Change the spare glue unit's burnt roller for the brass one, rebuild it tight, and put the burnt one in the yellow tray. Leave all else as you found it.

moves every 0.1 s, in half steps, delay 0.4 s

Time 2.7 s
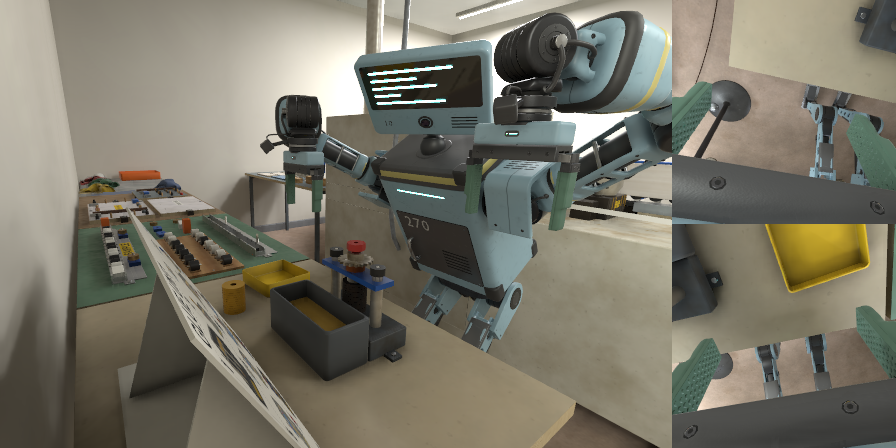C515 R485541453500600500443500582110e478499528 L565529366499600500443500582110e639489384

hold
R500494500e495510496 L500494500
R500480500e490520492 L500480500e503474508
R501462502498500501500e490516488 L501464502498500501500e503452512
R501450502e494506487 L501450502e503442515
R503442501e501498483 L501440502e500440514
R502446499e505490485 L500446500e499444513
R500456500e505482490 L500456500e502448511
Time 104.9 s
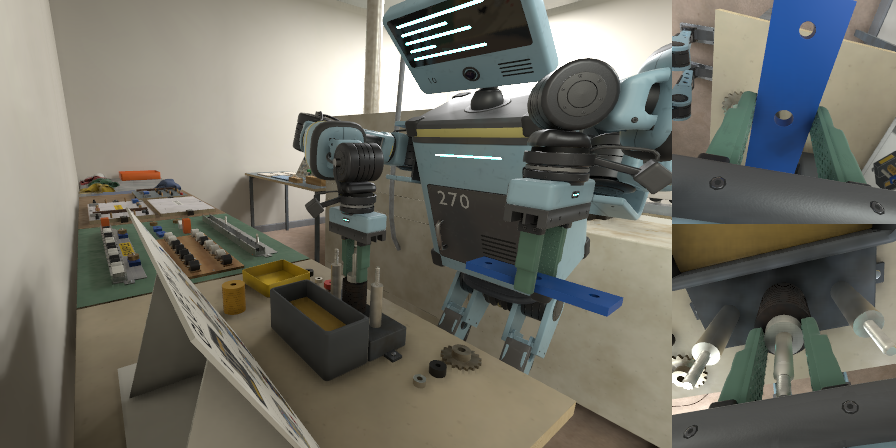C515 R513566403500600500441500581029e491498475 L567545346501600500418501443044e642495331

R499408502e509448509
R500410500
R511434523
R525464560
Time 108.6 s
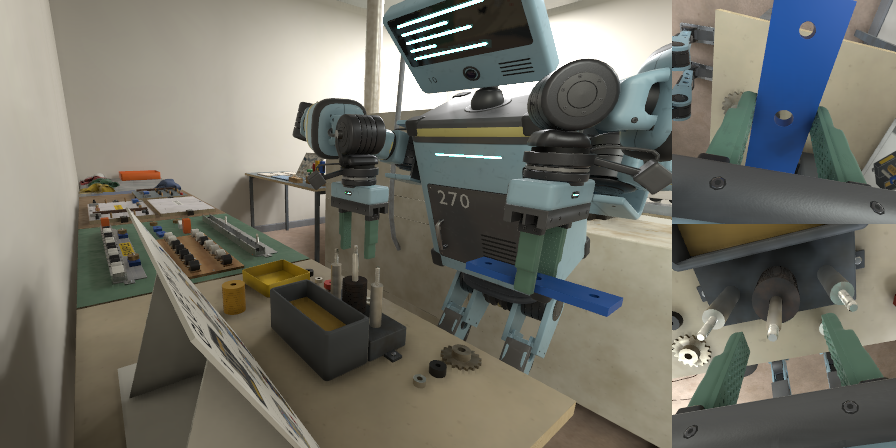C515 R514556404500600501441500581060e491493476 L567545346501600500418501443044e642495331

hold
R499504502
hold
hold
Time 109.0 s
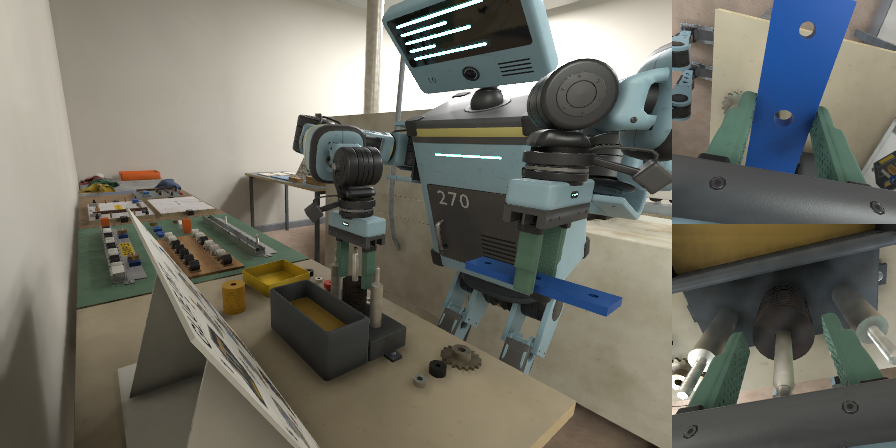C515 R513569403500600500441500581060e491500475 L567545346501600500418501443044e642495331

R500498500
hold
R500498500
R500498500
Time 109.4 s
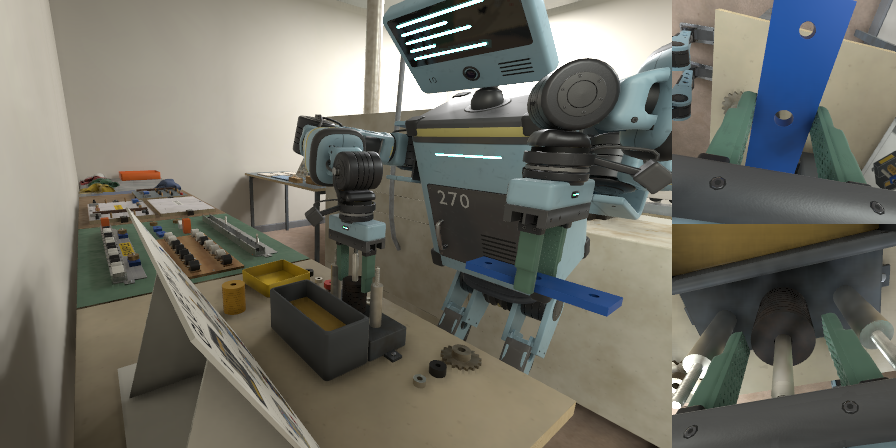C515 R513569403500600500441500581060e491500475 L567545346501600500418501443044e642495331

hold
hold
hold
R500500500500500500477
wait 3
R502488501
R502468501
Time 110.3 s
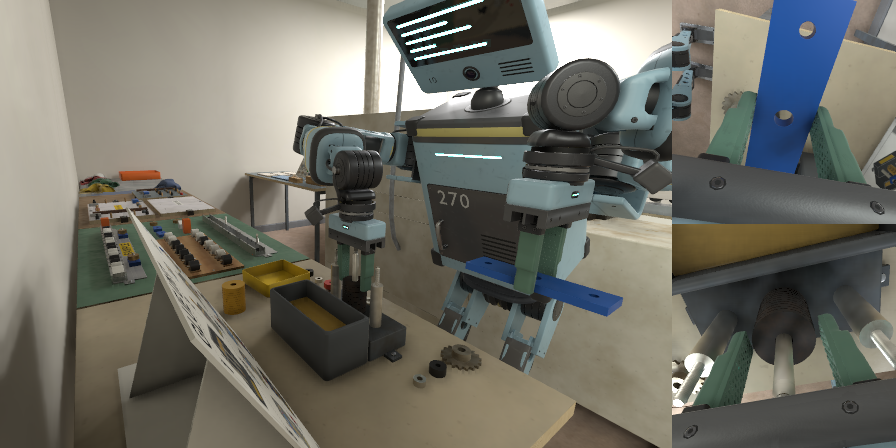C515 R513569403500600500441500581047e491500475 L567545346501600500418501443044e642495331

R500434500
R500404500 L502496501499500502500
R500382500e509442509
R502378501e512436511
R502386501e514442508
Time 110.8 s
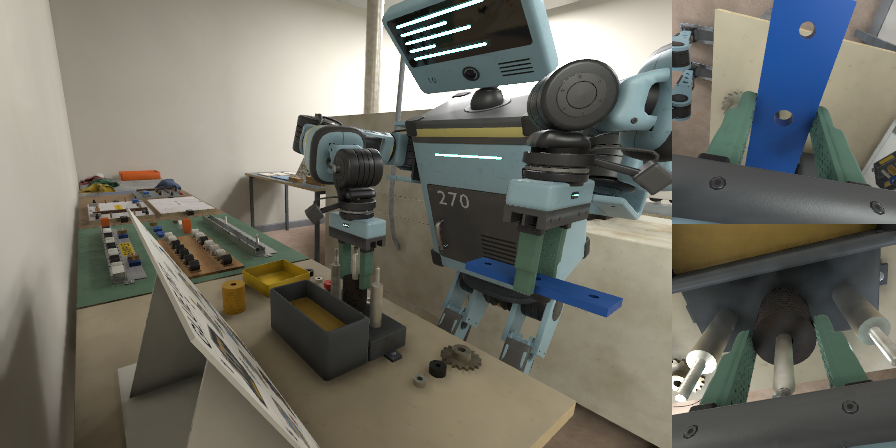C515 R513566403500600501441500581048e491497475 L567545346501600500418501443044e642495331

R500398500e516454502
R484422518e501466526
R453460555e478482561
R425496584e460506589
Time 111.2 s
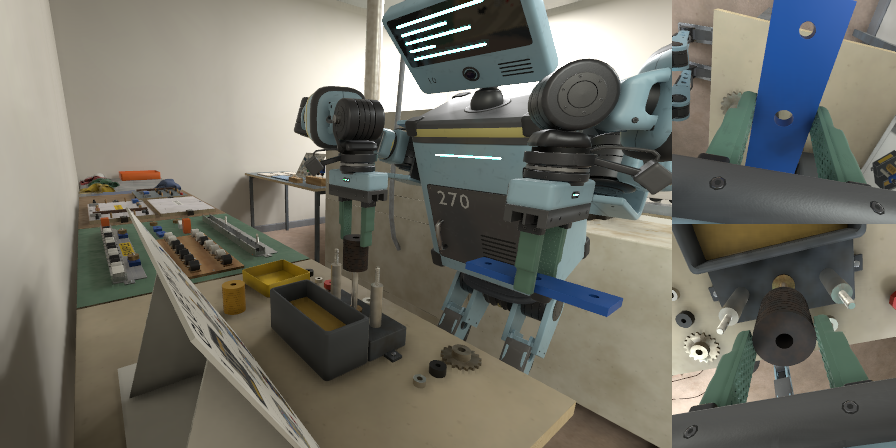C515 R513539403500600501441500581048e493485477 L567545346500600500418500443044e642496331

R413518595e457520600
R416538595500500500500e460530602
R421542591e470532602
R423552590e478536595
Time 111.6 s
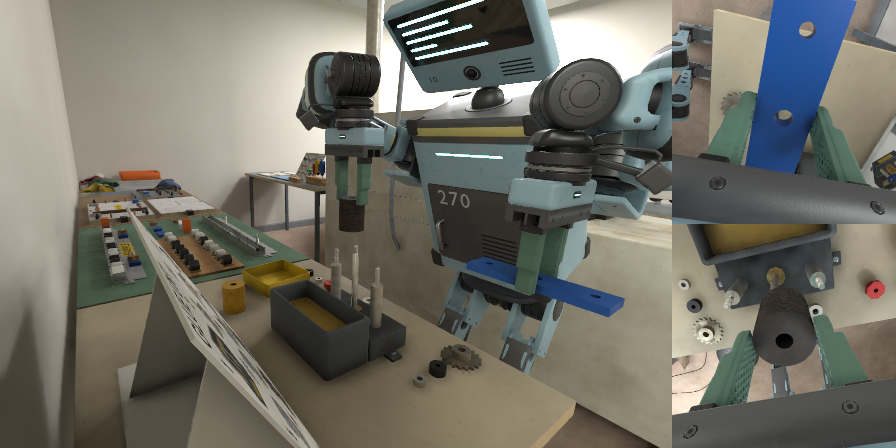C515 R507529410500600500441500581048e490481488 L567545346500600500418500443044e642496331

R423558590e485538593
R424560588e491540587
R428568586e496544581
R433562575e501536570
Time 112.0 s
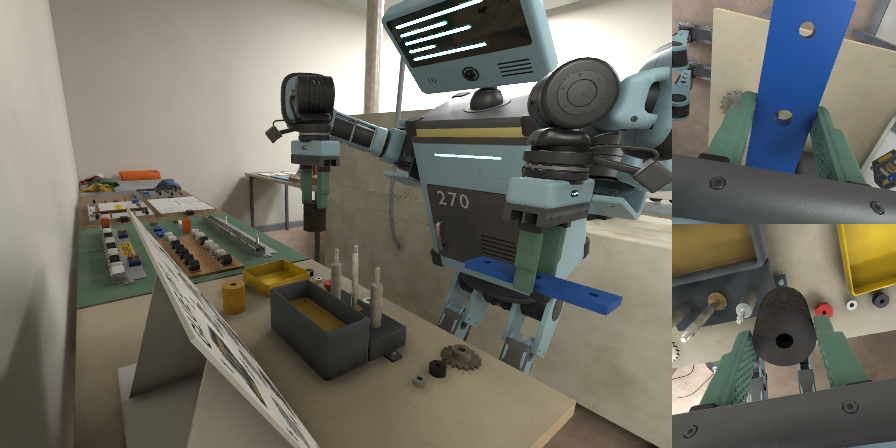C515 R489538431500600500441500581048e483489510 L567545346500600500418500443044e642495331

R443564565e504528555
R462556546 L502498501
R481540523
R494528508
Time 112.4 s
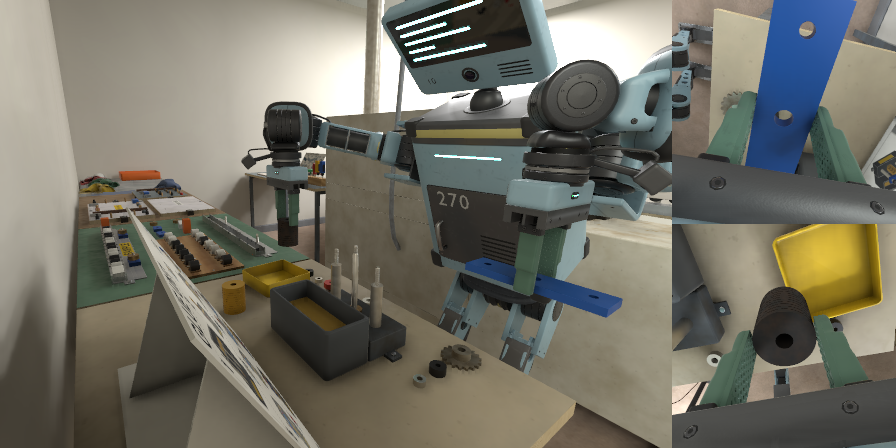C515 R471555451500600500441500581048e481498528 L567545346500600500418500443044e642496331

hold
hold
hold
hold
